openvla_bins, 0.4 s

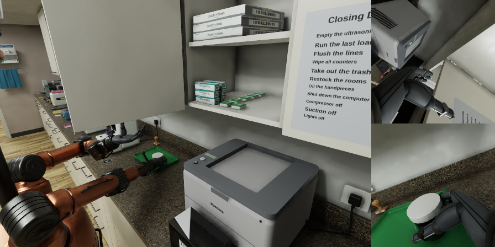R -189 243 1355, -22 3 98, 97 -12 22, 81, tips 12 -11 103, 18 89 104, 3 90 106, -11 90 102. L -221 -4 828, 38 -85 -36, -92 -38 -6, 81, tips 13 10 103, 17 -89 104, 4 -90 105, -10 -90 102. Camera 717, -4 -94 -33

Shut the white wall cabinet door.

135 122 105 130 127 129 255 128 128 128 128 128 128 128 128 128 128 128 128 128 128 128 128 128 128 255 128 128 128 128 128 128 128 128 128 128 128 128
